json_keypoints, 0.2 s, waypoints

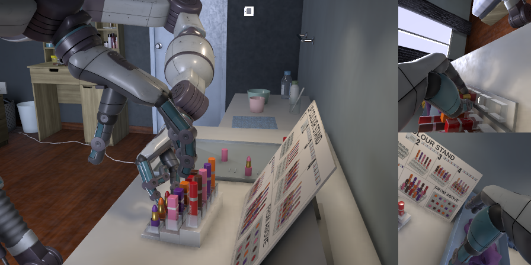R 581 -280 253, 0 0 -100, 100 0 0, 119, tips 21 -14 152, 30 130 154, 6 130 155. L 530 -11 52, 37 -41 -83, 69 72 -4, 6, tips 22 -38 153, 24 -74 155, 9 -55 83. Base. Camera 793 -796 462, -22 93 -30, 97 23 0
{"right": {"points": [581.3, -279.8, 372.5, 511.9, -280.1, 252.5, 650.9, -280.1, 252.6], "thumb": [21.3, -13.6, 151.9], "index": [29.9, 129.6, 153.6], "middle": [5.7, 130.3, 154.5]}, "left": {"points": [485.9, 37.9, 152.3, 539.4, -1.9, 51.7, 521.5, -20.5, 52.8], "thumb": [21.7, -38.3, 153.4], "index": [24.2, -73.9, 155.5], "middle": [9.0, -55.2, 83.4]}, "base": [0.0, 0.0, 0.000]}

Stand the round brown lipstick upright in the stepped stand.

{"right": {"points": [581.4, -280.0, 372.5, 512.0, -280.1, 252.5, 651.0, -280.1, 252.5], "thumb": [21.2, -13.5, 151.9], "index": [30.0, 129.5, 153.6]}, "left": {"points": [485.8, 37.3, 152.2, 542.8, 1.1, 51.5, 518.0, -24.6, 53.0], "thumb": [21.8, -32.2, 153.4], "index": [23.4, -82.1, 155.5], "middle": [9.0, -55.2, 86.4]}, "base": [0.0, -0.1, 0.000]}
